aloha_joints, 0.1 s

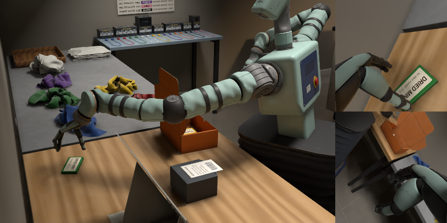R joints 54 127 -62 134 -42 45 85, 327 -326 144, 9 0 -100, 26 97 2, 50, tips 13 8 104, 18 71 105, 3 71 105. L joints 54 69 -30 52 74 -71 45, 609 618 78, -4 6 -100, -84 -55 0, 77, tips 12 5 105, 18 -84 105, 3 -84 106. Torso joints 193. Base. Camera -357 1420 686, 52 -77 -37, -83 -56 -2
[0.947, 1.212, -0.516, 0.914, 1.291, -1.231, 0.788, 0.95, 0.012, 0.005, 0.105, 0.018, -0.084, 0.105, 0.003, -0.084, 0.106, 0.937, 2.224, -1.089, 2.344, -0.733, 0.794, 1.487, 0.63, 0.013, 0.008, 0.104, 0.018, 0.071, 0.105, 0.003, 0.071, 0.105, 0.193, 0.000, 0.000, 0.000]

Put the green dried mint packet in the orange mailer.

[0.941, 1.214, -0.516, 0.920, 1.283, -1.220, 0.793, 0.95, 0.012, 0.005, 0.105, 0.018, -0.084, 0.105, 0.003, -0.084, 0.106, 0.936, 2.221, -1.089, 2.342, -0.734, 0.794, 1.488, 0.63, 0.013, 0.008, 0.104, 0.018, 0.070, 0.105, 0.003, 0.071, 0.105, 0.193, 0.000, 0.000, 0.000]
